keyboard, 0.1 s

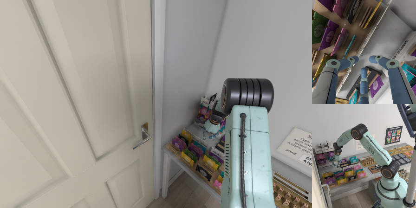R 334 636 589, -3 99 15, 75 -7 66, 30, tips 0 -24 146, 20 12 146, -20 12 147. Base. Camera 744, 0 55 84, 100 0 0

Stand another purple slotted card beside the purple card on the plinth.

> a22 s1
